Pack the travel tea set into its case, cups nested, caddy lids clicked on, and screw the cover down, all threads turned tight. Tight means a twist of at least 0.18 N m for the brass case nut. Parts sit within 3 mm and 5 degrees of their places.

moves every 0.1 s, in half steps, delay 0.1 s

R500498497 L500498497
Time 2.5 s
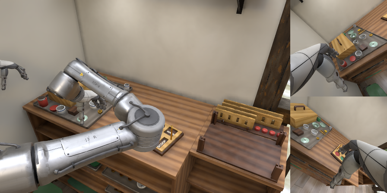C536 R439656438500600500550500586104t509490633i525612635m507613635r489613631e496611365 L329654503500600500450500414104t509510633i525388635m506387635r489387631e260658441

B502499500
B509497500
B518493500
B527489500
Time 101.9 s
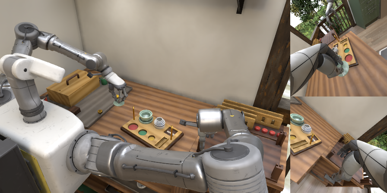C536 R557676415500600500542500591070t512508634i525594636m506594635r489594631e537593312 L464680498501600498410502544008t517461634i526439635m507436635r489453560e359596512

L603474488500484497500t500488496e601470483
L606482488501484496500t500488496e604476478
L602500489503484497500t500488496e604484475
L585532490501486499500t500488496e600498476
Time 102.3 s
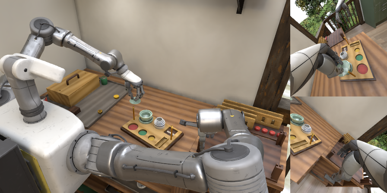C536 R557676415500600500542500591070t512508634i525594636m506594635r489594631e537593312 L486676495502600499406502533008t517461634i526439635m507436635r489453560e379589508

L565562493501488499500t500488496e591510479
L535576498t500488496e573518484
L514574500t500488496e558516486
L500558500t500489496
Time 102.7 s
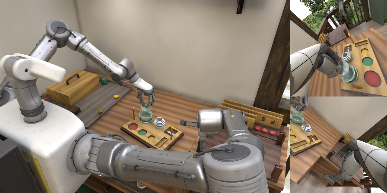C536 R557676415500600500542500591070t512508634i525594636m506594635r489594631e537593312 L498688494502600499404502527008t517461634i526439635m507436635r489453560e398590504

L497536500t500489496
L497516500t500489496
Lt500488496
L496500499t500488497
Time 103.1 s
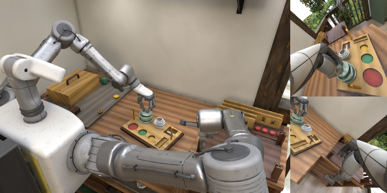C536 R557676415500600500542500591070t512508634i525594636m506594635r489594631e537593312 L499695494502600499404502527008t517462633i526440635m507436635r489453560e403592502

Lt500488497
Lt500488496
Lt500488496
Lt500488496
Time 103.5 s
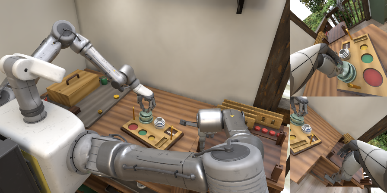C536 R557676415500600500542500591070t512508634i525594636m506594635r489594631e537593312 L498695494502600499404502527008t517462634i526439635m507436635r489453560e404591502

Lt500488496i498506498
Lt500488496
Lt500488496
Lt500489496
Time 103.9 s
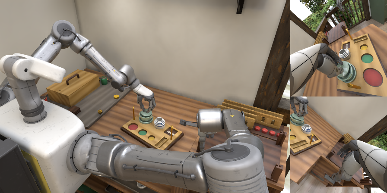C536 R557676415500600500542500591070t512508634i525594636m506594635r489594631e537593312 L498695494502600499404502527008t517462634i526439635m507436635r489453560e404591502

Lt499493498i499504499m500505498
L496500499t499493498
Lt499492498
L494500497t499492497
L493502499t499492497
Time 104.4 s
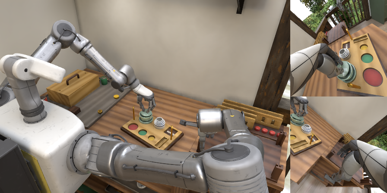C536 R557676415500600500542500591070t512508634i525594636m506594635r489594631e537593312 L498695494502600500404502527009t516462634i525439636m507436635r489453560e404591502

L493502499t499492497
L493502499t499492498
L493502499t499492498
L496506499t499492498
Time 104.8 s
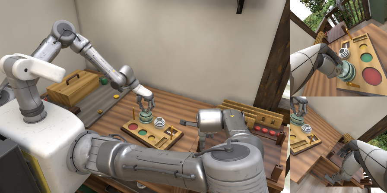C536 R557676415500600500542500591070t512508634i525594636m506594635r489594631e537593312 L497696494502600499404503527009t516462634i525439636m507436635r489453560e404591501

L497508497t499492497
L497510497t499492497
L497510497t499492498
L496508499t499492498
